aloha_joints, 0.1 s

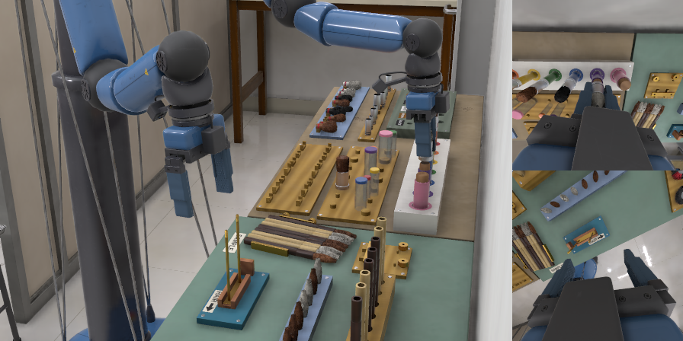R joints 23 19 99 3 -111 -22, 520 -390 200, 12 0 -99, 0 -100 0, 94. L joints -8 40 51 -2 -86 16, 677 134 136, 9 1 -100, 13 -99 0, 23. Torso joints 832. Base. Camera 1201 -1242 704, -52 76 -39, 83 56 -2
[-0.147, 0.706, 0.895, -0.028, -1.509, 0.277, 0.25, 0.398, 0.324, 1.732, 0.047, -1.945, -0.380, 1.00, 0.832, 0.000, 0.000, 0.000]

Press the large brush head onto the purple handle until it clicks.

[-0.145, 0.705, 0.896, -0.028, -1.508, 0.275, 0.00, 0.398, 0.323, 1.734, 0.047, -1.946, -0.380, 1.00, 0.832, 0.000, 0.000, 0.000]
